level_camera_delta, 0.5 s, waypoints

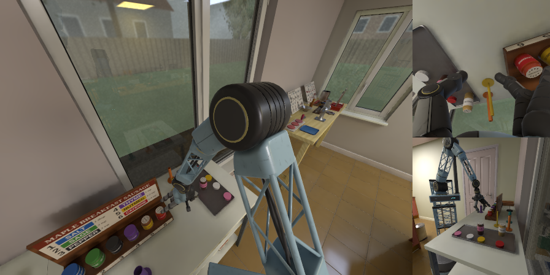R -130 778 457, -10 97 20, -95 -4 -31, 60, tips 0 -42 176, 30 125 157, 0 41 178, -30 123 159. Base. Camera 929, 0 57 82, 100 0 0

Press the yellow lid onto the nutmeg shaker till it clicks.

R555500601501544500499t500500500i500500500m500500500r500502499 B500500500
